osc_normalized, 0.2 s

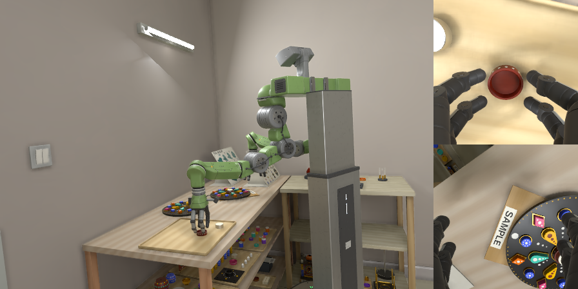R 495 -55 118, 0 0 -100, 0 100 0, 126, tips 18 -74 147, 18 74 147, -18 74 147, -18 -74 147. L 158 608 38, 0 0 -100, -64 77 0, 47, tips 18 31 147, 18 -31 147, -18 -31 147, -18 31 147. Base. Camera -940 1307 497, 80 -60 -7, -60 -80 -7

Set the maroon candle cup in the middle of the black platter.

[0.000, 0.000, 0.000, 0.000, 0.000, 0.000, -1.00, 0.000, 0.000, 0.000, 0.000, 0.000, 0.000, 0.000, 0.000, 0.000, 0.000, 0.000, 0.000, 0.000, 0.000, -0.080, 0.000, 0.000, 0.000, 0.40, 0.000, -0.032, 0.000, 0.000, 0.038, 0.000, 0.000, 0.032, 0.000, 0.000, -0.034, 0.000, 0.000, 0.000, 0.000]
